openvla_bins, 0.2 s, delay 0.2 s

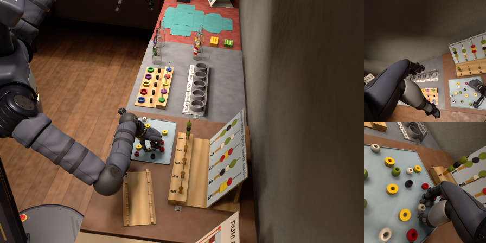R -139 113 1561, -9 77 64, 84 -28 45, 19, tips 15 29 124, 24 62 126, 6 63 125, -10 41 66, -22 39 59. L -166 -393 1272, -9 77 64, -94 15 -31, 96, tips 15 12 123, 21 -106 124, 4 -106 125, -13 -107 122, -28 -104 102. Base. Camera 1977, 9 -77 -64

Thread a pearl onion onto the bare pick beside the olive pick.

128 128 128 128 128 128 37 128 125 128 128 130 128 128 125 128 128 128 128 128 128 128 128 128 128 128 128 128 255 128 128 128 128 128 128 128 128 128 128 128 128 128 128 128 128 128 128
